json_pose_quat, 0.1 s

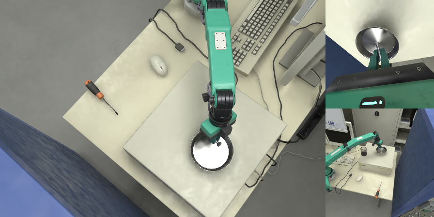R 701 -73 238, 30 -3 -95, -50 85 -19, 8. Camera 903 -245 1289, -30 1 -96, 10 99 -2
{"arm": {"position": [0.701, -0.073, 0.238], "rotation": [0.143, -0.270, 0.950, -0.057], "gripper": 0.008}}

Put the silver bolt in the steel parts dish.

{"arm": {"position": [0.701, -0.075, 0.222], "rotation": [0.142, -0.271, 0.950, -0.058], "gripper": 0.000}}
